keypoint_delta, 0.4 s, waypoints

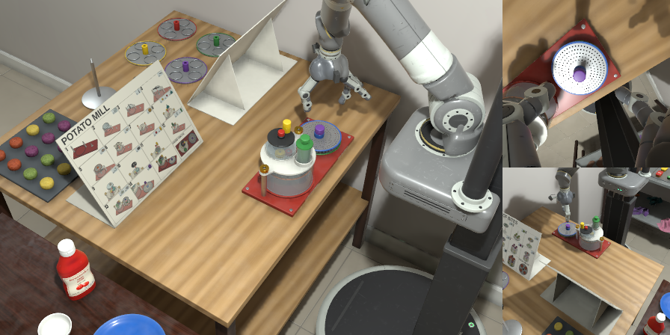R 225 1211 1443, 1 100 0, 95 -1 30, 89, tips 0 -58 176, 30 125 156, 0 55 178, -30 124 157. Camera 1373, 0 72 69, 100 0 0

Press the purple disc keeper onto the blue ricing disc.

R505453510506500500497500497t500500500i500500500m500500500r500500500
